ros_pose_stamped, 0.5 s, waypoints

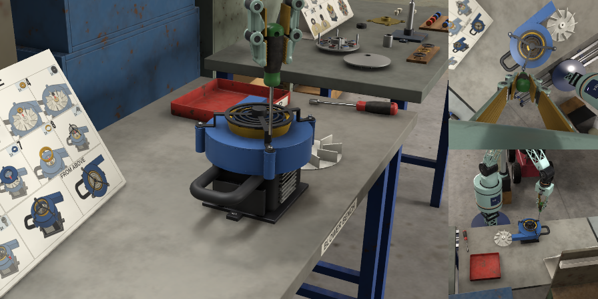R 712 68 324, 0 0 -100, -96 -29 0, 30. Base. Camera 817 1107 603, -3 -92 -40, -100 3 0
pose: {position: {x: 0.7116, y: 0.0681, z: 0.3242}, orientation: {x: 0.804, y: -0.595, z: 0.000, w: 0.002}}
gripper: {position: 0.0301}
base: {forward: 0.0000, left: 0.0000, turn_left: 0.000}

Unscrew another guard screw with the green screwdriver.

pose: {position: {x: 0.7123, y: 0.0680, z: 0.3141}, orientation: {x: 0.689, y: -0.725, z: 0.002, w: 0.000}}
gripper: {position: 0.0002}
base: {forward: 0.0000, left: 0.0001, turn_left: 0.000}
